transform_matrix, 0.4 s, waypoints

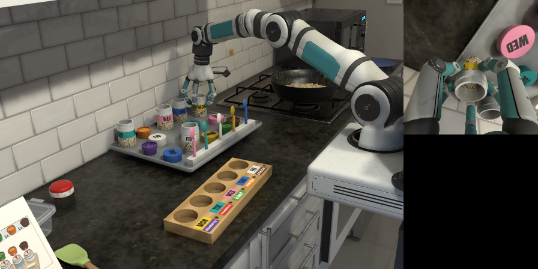R 769 -228 84, 8 6 -99, 33 94 8, 52, tips 0 -35 146, 34 -11 146, 20 28 147, -20 27 146, -32 -11 146. Base. Camera -152 1090 616, 53 -76 -38, -83 -56 -4
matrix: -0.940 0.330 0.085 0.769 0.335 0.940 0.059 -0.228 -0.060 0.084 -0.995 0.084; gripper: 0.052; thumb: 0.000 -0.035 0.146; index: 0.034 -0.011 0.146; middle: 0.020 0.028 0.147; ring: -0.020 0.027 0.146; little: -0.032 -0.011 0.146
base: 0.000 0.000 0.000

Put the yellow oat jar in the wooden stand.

matrix: -0.943 0.322 0.083 0.765 0.327 0.943 0.060 -0.225 -0.059 0.084 -0.995 0.091; gripper: 0.037; thumb: 0.000 -0.020 0.140; index: 0.014 -0.005 0.138; middle: 0.007 0.010 0.137; ring: -0.007 0.010 0.137; little: -0.013 -0.005 0.138
